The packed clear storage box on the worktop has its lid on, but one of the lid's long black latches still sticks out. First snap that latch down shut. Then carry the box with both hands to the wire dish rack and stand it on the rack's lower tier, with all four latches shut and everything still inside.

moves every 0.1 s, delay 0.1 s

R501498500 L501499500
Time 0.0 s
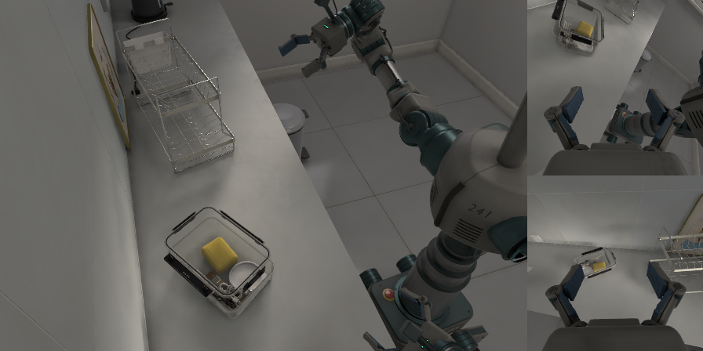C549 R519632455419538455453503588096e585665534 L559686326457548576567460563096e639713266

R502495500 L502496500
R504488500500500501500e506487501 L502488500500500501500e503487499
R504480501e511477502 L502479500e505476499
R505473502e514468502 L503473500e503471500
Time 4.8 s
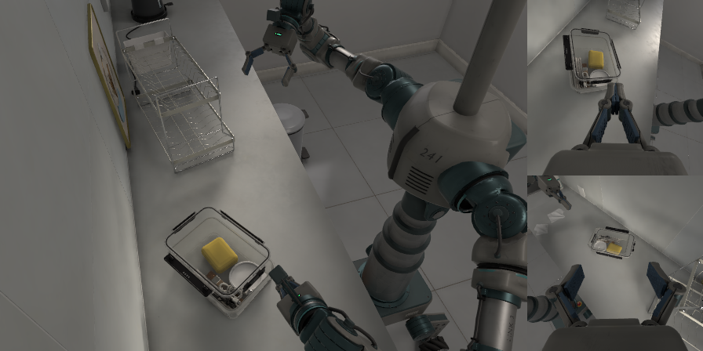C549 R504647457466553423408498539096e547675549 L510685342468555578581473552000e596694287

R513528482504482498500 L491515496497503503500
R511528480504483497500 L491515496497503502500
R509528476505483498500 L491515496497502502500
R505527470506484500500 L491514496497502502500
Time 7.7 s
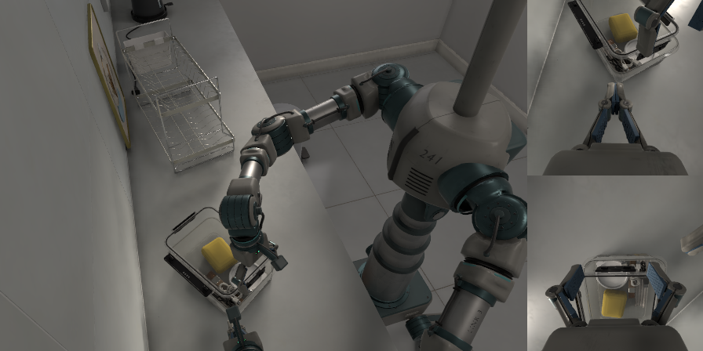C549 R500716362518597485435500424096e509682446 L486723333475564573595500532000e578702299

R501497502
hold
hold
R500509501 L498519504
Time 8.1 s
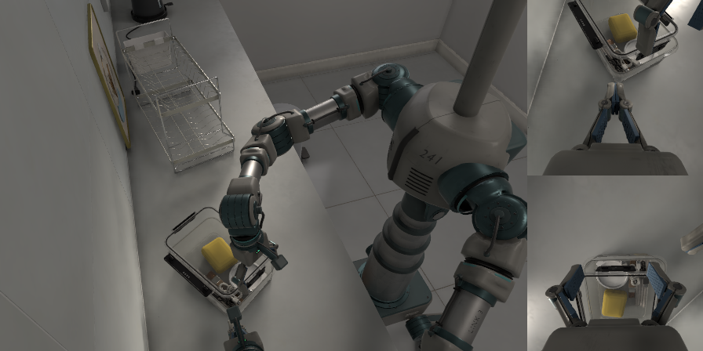C549 R500716362518597485435500424096e509682446 L486722333475564573595500533000e579702299

R499519501 L496537507
R498520501 L497533511
R499512501 L499515512
R500506502e503507498 L501503511
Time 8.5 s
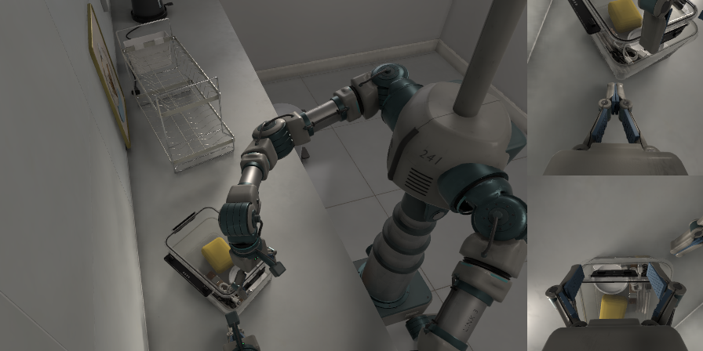C549 R499723362519597485435501424096e509685447 L485734336475564573595500532000e578706302

R500503503 L502499510
R499501504 L501498507
R497499505 L500499505
R497499505 L500499505
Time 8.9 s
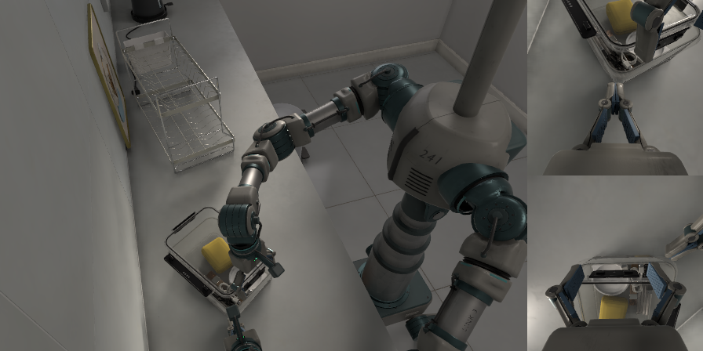C549 R498725363518597485435500424096e510687447 L485735339475564573595500532000e578707303

R497499504 L500498505
R499501503 L501497504
R501503501 L501498503
hold
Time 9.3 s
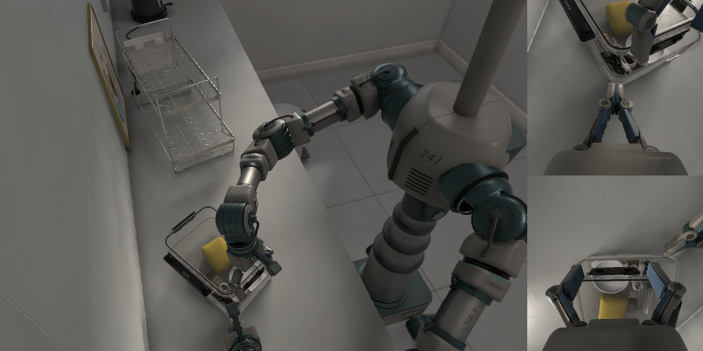C549 R497726364518597485435500424096e510687448 L485735341475564573595500533000e578707303

R501499501500500500469 L500498502
R501497501
R501496501
R501496501
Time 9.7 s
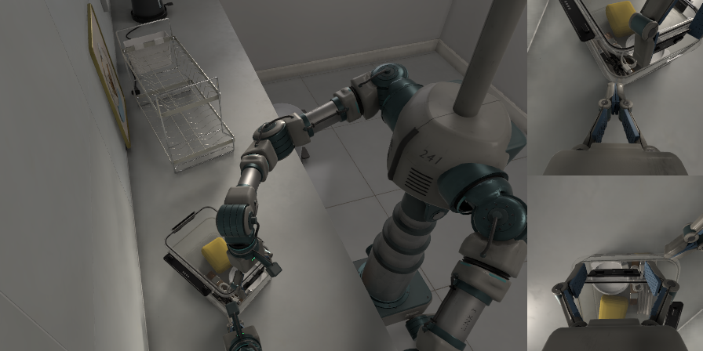C549 R497726363519597485435500424081e510688448 L485735341475564573595500533000e578707303

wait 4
R501498502
hold
hold
hold
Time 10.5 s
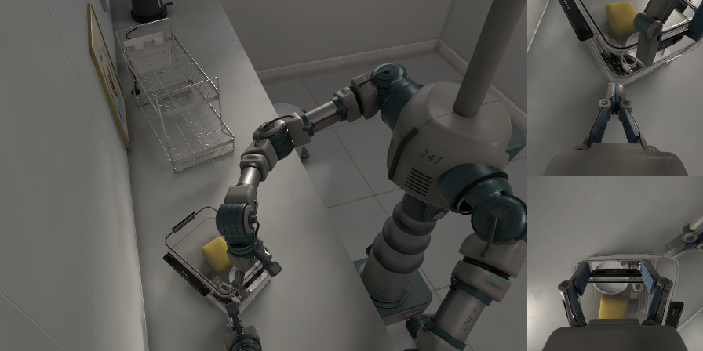C549 R497726364519597485435500424079e510687448 L485735341475564573595500533000e578707303

R502492501497500497500
R502487501494501494500
R502485501491501490500
R502486500489500488500
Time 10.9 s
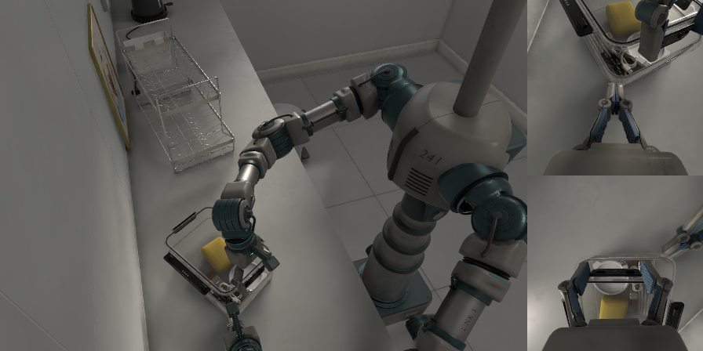C549 R498722363525595479435500424079e509688449 L485735341475564573595500533000e578707303

R502491500488500487500
R504495499489500487500
R504496498488501487500
R504496497488501487500
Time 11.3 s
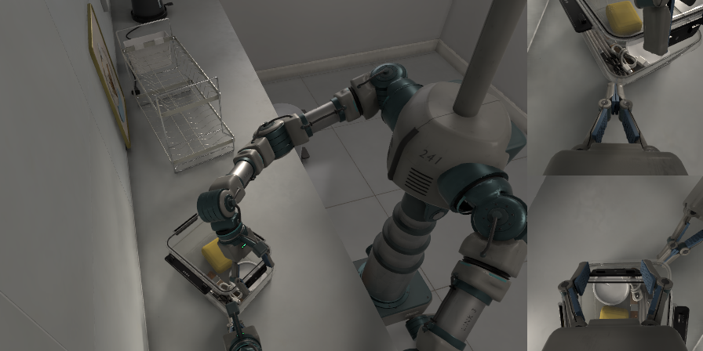C549 R499719363542583464435500424079e510692452 L485735341475564573595500533000e578707303

R504496498489500487500
R505497497489500488500
R508501494493500492500
R510504491
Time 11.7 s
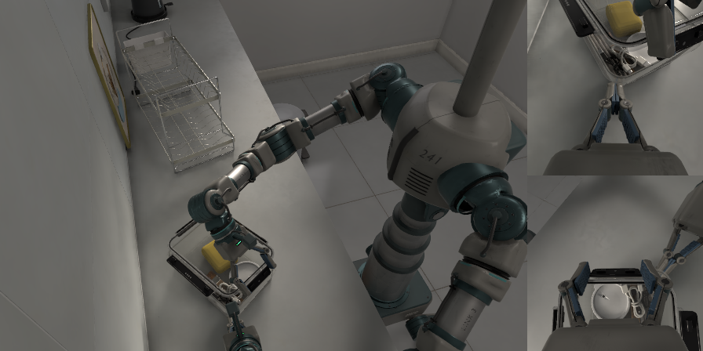C549 R500718361555568452435499424079e512697454 L485735341475564573595500533000e578707303

R509508491
R506510494
R504506498
L501498502
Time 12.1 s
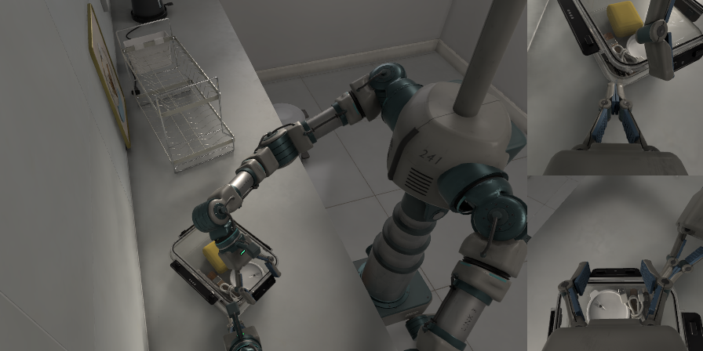C549 R502722357556567451435500424079e513700452 L485735341475564573595500532000e578707303

hold
hold
R501501500 L500498503
R500503498
R500502496
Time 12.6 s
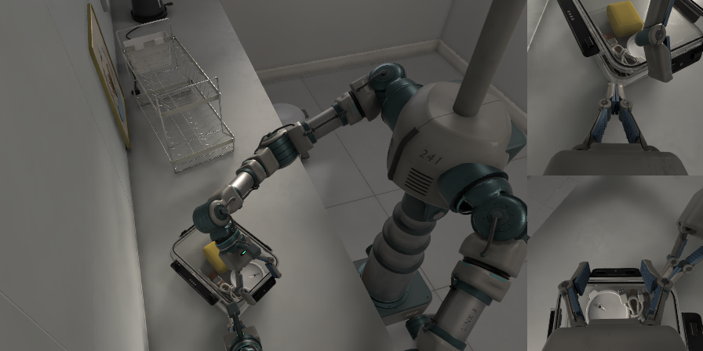C549 R503723357556567451435500424079e514700451 L485735341475564572595500532000e578707303

R500500495
R500499496
R501499496
R501499496
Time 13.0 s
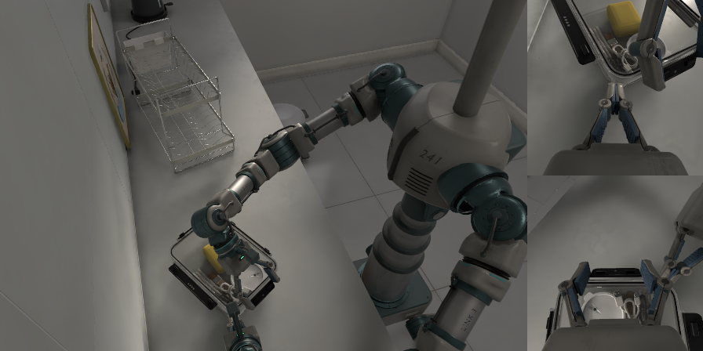C549 R502724355556567452435500424079e514699449 L485735341475564572595500532000e578707303

R501498496 L501498503
R502499498
R502501499
R502503500
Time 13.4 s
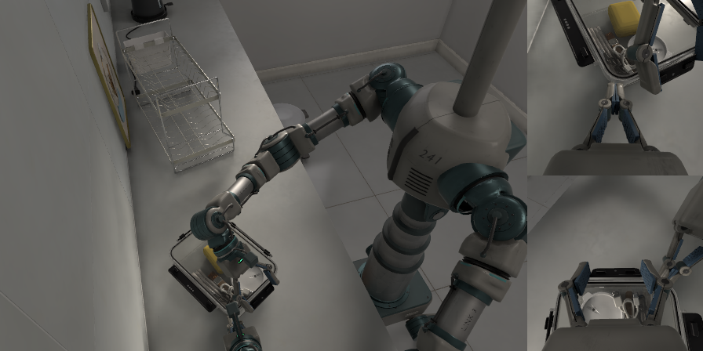C549 R501725354556567452434501425079e514698447 L485735341475564572594500533000e578707303

R503503501
hold
hold
R502502501 L502496495
R502501501498499501517 L503494486
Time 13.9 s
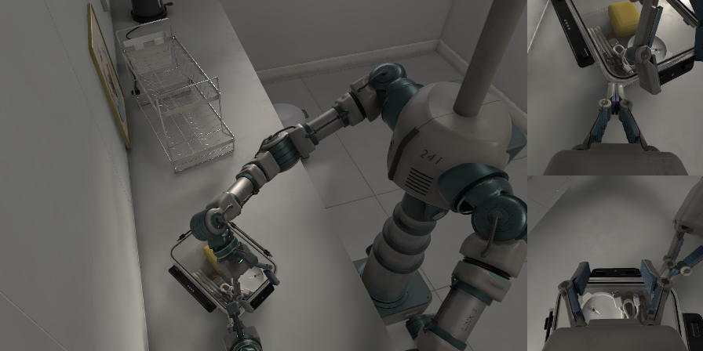C549 R501725354556567452434501425079e514698447 L485735341475564572594500533000e578707303

R503499500 L504492478
R502495500 L504489476
R501487501 L504481479
R501481502 L504474485
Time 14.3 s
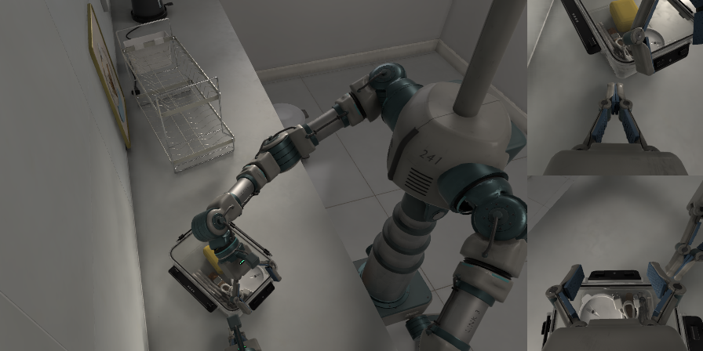C549 R502725353556567451435500424096e515699447 L486732332475564573595500533000e579704301

R501478505500500500500 L502470491
R500477508500501500460 L500471497
R499480512501507501460 L495477503498500499500
R498485517503513502460e497507522 L492483508496499498500
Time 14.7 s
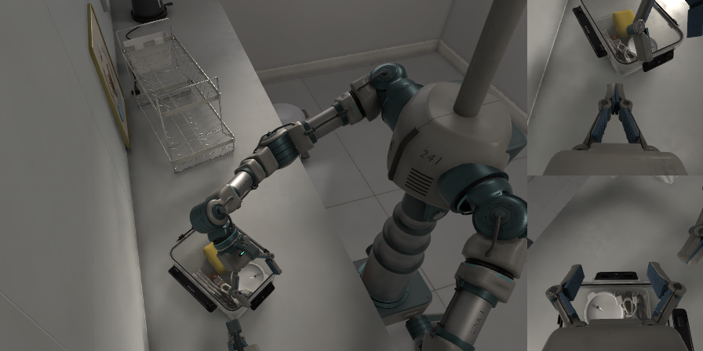C549 R502717354556567451434500425094e513696449 L486721327475564573595500533000e579699298

R498491521503515502460e498510527 L489488512495499498500
R498494523503516502460 L487492514496499499500
R498496524504516502460 L486495514496498499500
R499496523504516501472 L487495514495498499500
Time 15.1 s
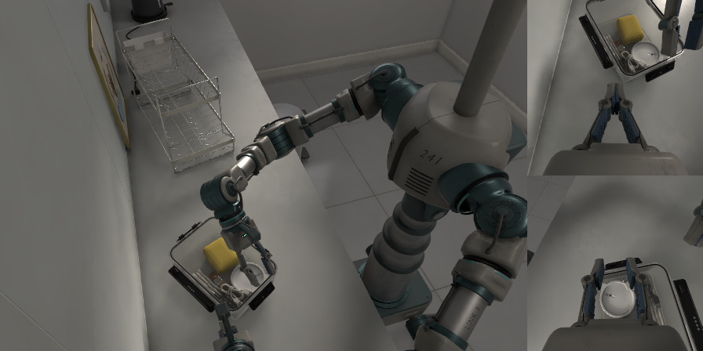C549 R501713362542571444419500441027e511700462 L481716331476569568594500534000e573695300

R500496523503516501500 L487495513495498499500
R499495524503516502500 L487494513496498499500
R499496524503515502500 L487495514496499498500
R498497523503516502500 L487495514495499498500
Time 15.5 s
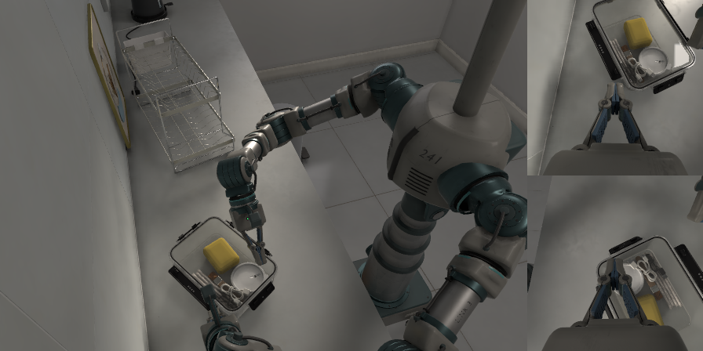C549 R500711372525575439407501463000e511702475 L475715336476574563593500536000e567692304

R498498523504516501500 L487498514495498499500
R499499524505515500500 L487498513496498499500
R499500524505516499500 L487499514496498499500
R499501524504516499500 L487500514495498499500
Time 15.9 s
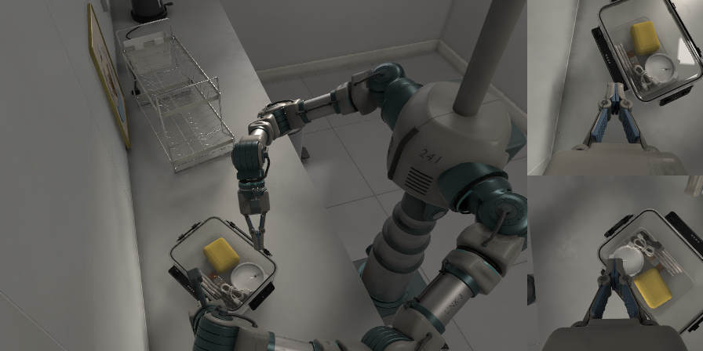C549 R499711382509579440401500486000e512702486 L469714342477578558593500538000e560689309

R499501524504516500500 L487500513495498498500
R499501524504516500500 L487499513496498498500
R499501524505516500500 L487500514495499499500
R499501524505516500500 L487501514495499499500
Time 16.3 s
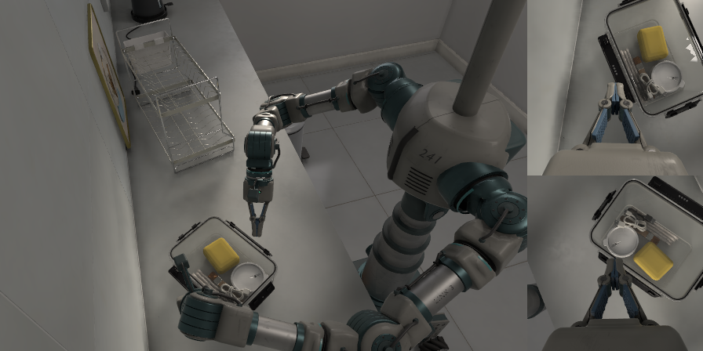C549 R498712393495583444401501511000e514701494 L462715347478582552592499540000e553685315

R499501524505516500500 L487500513496498499500
R499501522504515499500 L489500512496498499500
R500500513502509500500 L494498507
R501499504501503500500 L499498503
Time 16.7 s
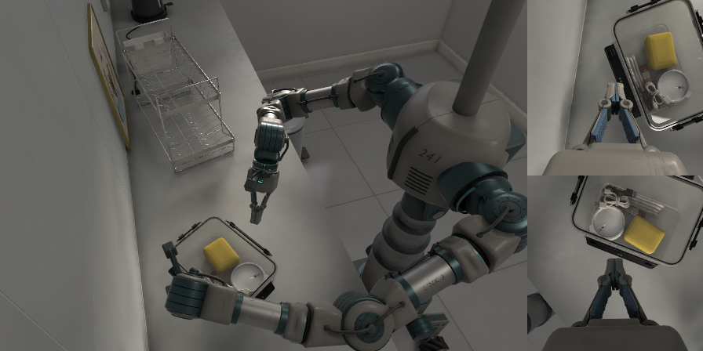C549 R497713403483586452406500534000e515700500 L456716353479586546591500542000e547681323

R501499500 L501498500
L502499499500500500500
L502498500
hold
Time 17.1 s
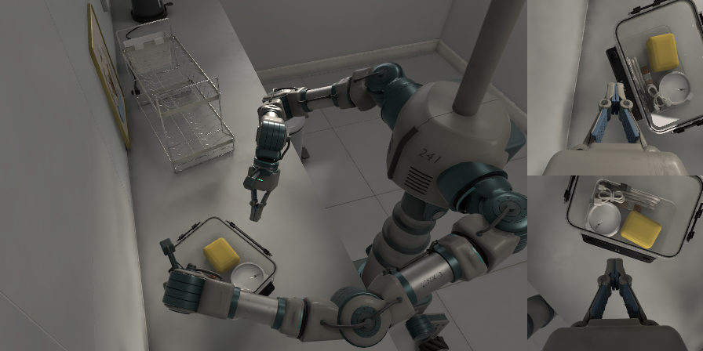C549 R497713404482586453407500537000e516700501 L456716354479587545591500542000e547680324

hold
R501499499
R501499498
hold
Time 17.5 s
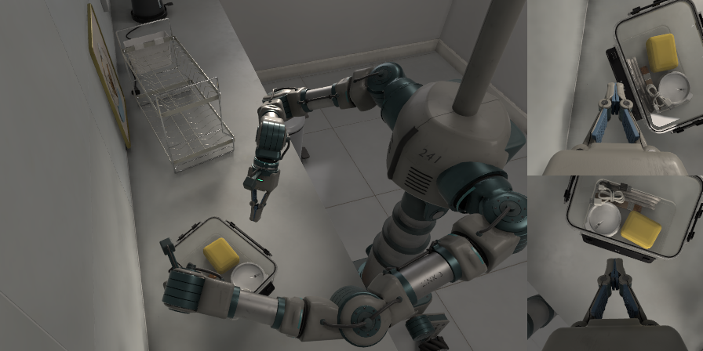C549 R497714404482586453407500537000e516700501 L456716354479587545591500542000e547680324

hold
hold
R504511498 L504510501
R507523496 L504521501
R505526496 L503525501
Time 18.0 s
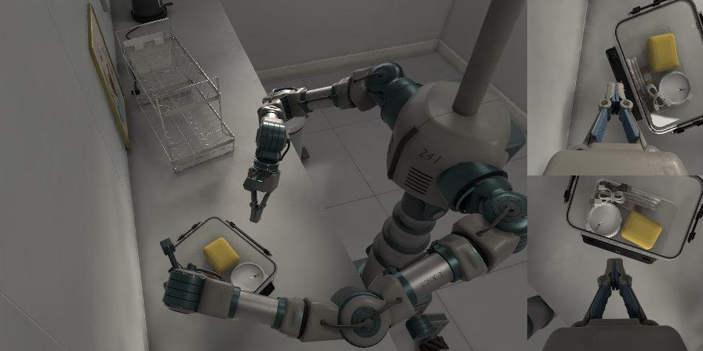C549 R497715403482586453407500537000e516701501 L456717354479587545591500542000e547681324

R501521498 L502521500
R499518498 L503518501
R499515497 L503515501
R497509495 L503508502
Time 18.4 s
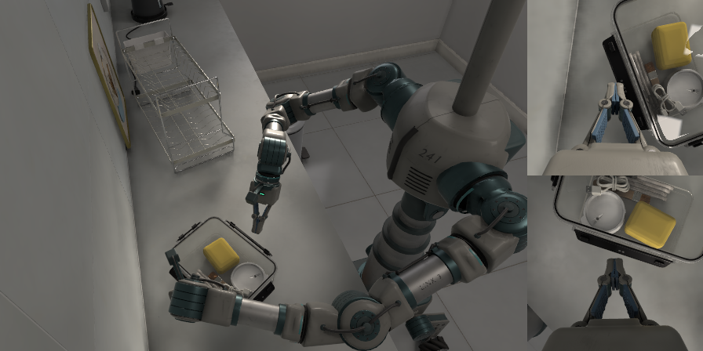C549 R498726402482586453407500537000e519706501 L457728354479587546591500542000e548686324

R495504494 L504504502
R495501493 L505502503
R495501493 L506501505e501506503
R495501494e499504491 L507501506e501507503
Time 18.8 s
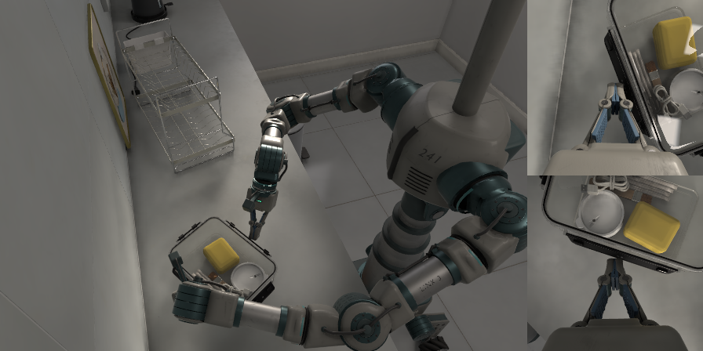C549 R496729399482586453407500537000e519707499 L457731355479587545591500542000e549688324

R495501493 L508501508
R496501495 L507501507
hold
L504501505501502499500
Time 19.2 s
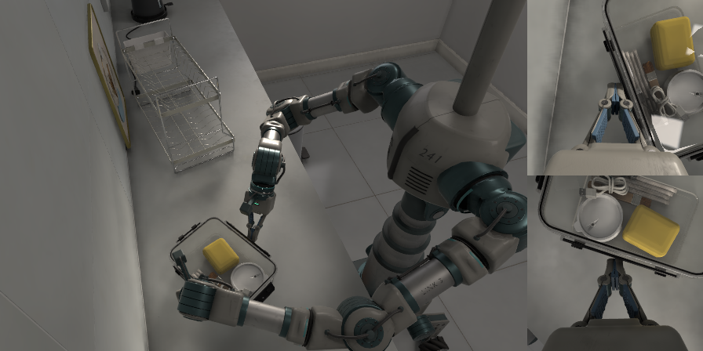C549 R495730398482587453407500537000e519708497 L459731356478587545590501543000e551691323

hold
hold
R511498492500501500500 L507498506501504499500
R524496487500502500500 L511496507500506499500
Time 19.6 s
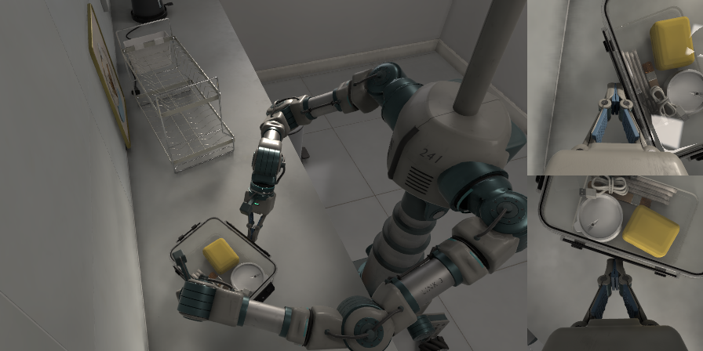C549 R495730398482587453407500537000e519708497 L459731356478587545590501543000e550691323

R529495484500502501500 L515495508500506499500
R529494484499502501500 L517495508501507500500
R528494484499502501500 L517495508501507500500
R527495483499502501500 L517496509501507499500
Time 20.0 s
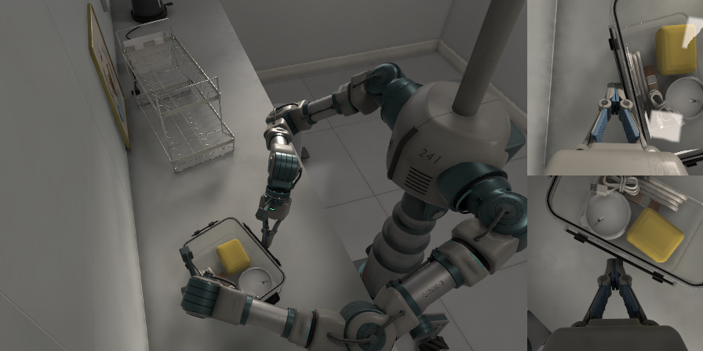C549 R506729393481587454408500539000e519711492 L463730358481587546593501536000e552692321

R525496483499502501500 L517497509501506499500
R525497483499503501500 L518498510501506499500
R524497482 L519498510500506499500
R523496484500502500500 L517498509500506500500
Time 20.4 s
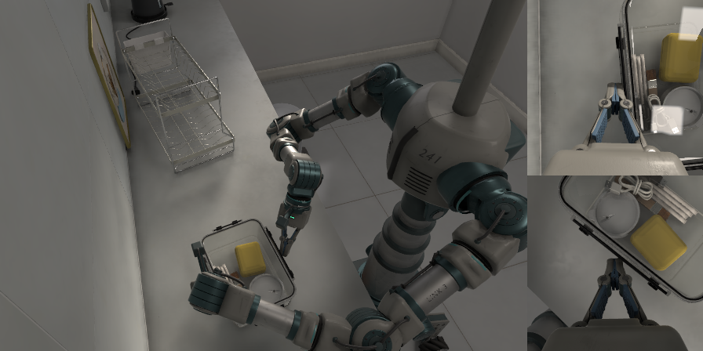C549 R518729386479587455409500542000e520714482 L469730361485587548596501528000e555694318

R519494492500502500500 L506496504
R516491500 L494492499501502499500
R513488504e494493498 L489487497
R510487504e489486500 L491486499
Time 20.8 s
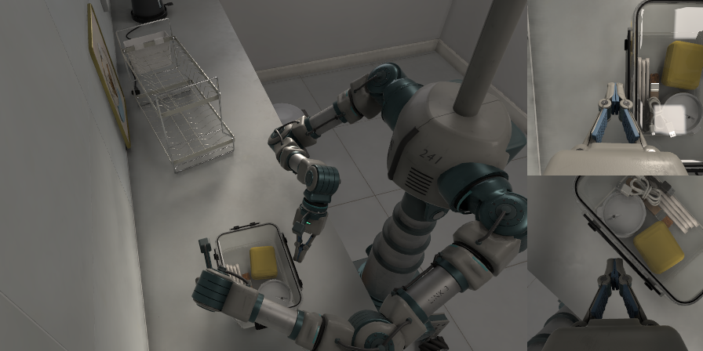C549 R526727382478587456410500544000e521716475 L471729362488586549597500523000e554693318

R506491503e492489501 L496490499
R503496502500500500500e497495501
hold
hold
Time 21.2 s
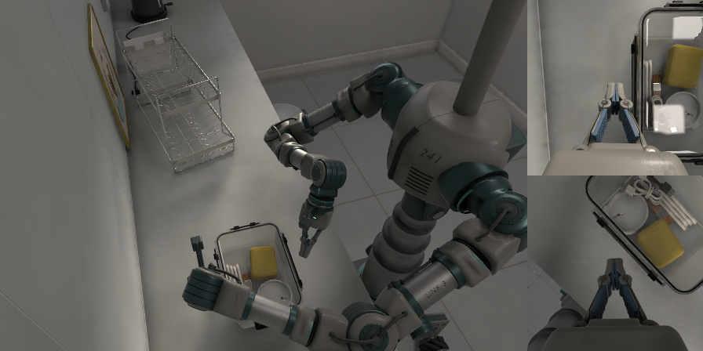C549 R529724383478587455410500544000e518712475 L468725361489586549597499522000e552690320

hold
L501498501
L500498501
hold
R500499501
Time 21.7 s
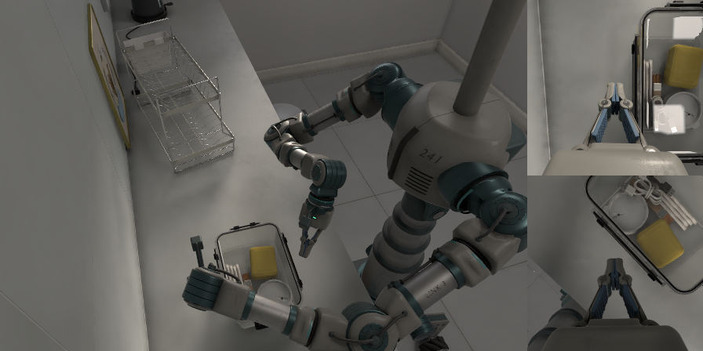C549 R529724383478587455410500544000e518712475 L468725361489586549597500523000e552690320

hold
R501498501
hold
R501496501 L501496501
R501491501e500492502 L501490501e499489501
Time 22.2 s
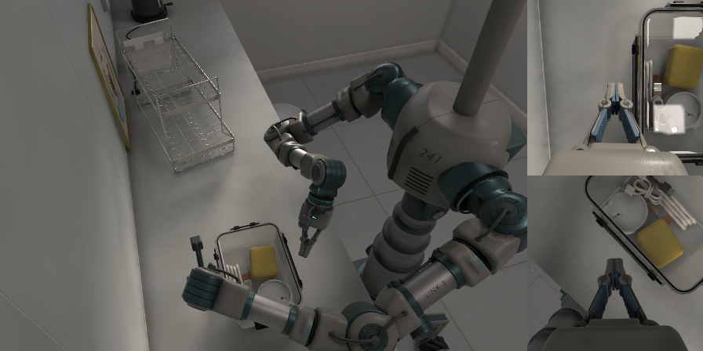C549 R529724383478587455410500544000e517712475 L468725361489586549597500523000e552690320

R501484500e500482503 L501482501499500501500e499478501
R501477500e500475503 L502476501e500471501
R502473501500500501500e500473502 L502472501e499469502
R501472501e500474501 L501472500e498469503
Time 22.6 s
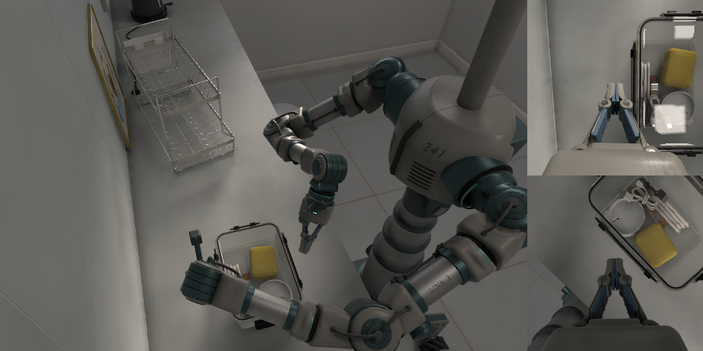C549 R529717383478587455410500544000e517705475 L468719362488587548597501523000e552682320

R501476501e501476502 L501476500e499472504
R501478500e501477503 L501477501e499474504
R501479500e501478503 L502479501e499475504
R501479501e501478503 L502479501e499475504
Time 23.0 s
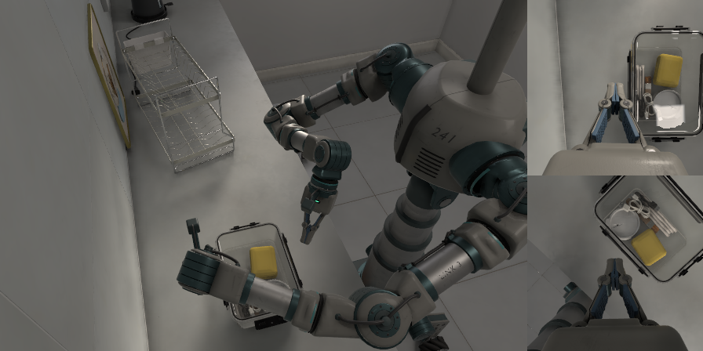C549 R529707383477586455410499544000e517694475 L468708361488587549597501523000e552670320

R500477501e501477503 L501478501e498474504
R500478501e501478503 L501478501e498475504
R501480501500500499500e501479503 L501480501e498476504
R501484501e502481504 L502484501e498479504
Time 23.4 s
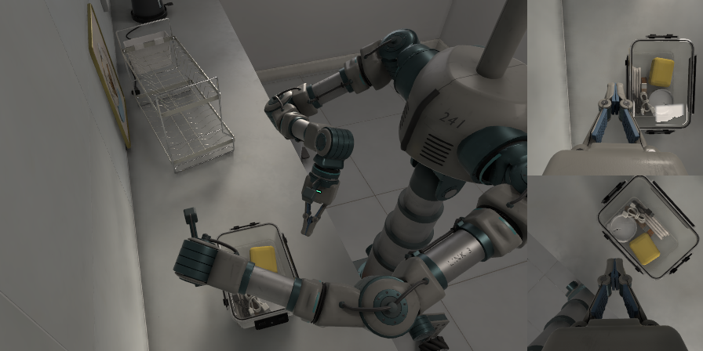C549 R529698384477586455410499544000e518684476 L468699362488587548597501523000e553659320

R501490500e502487503 L502491500e498485504
hold
hold
hold
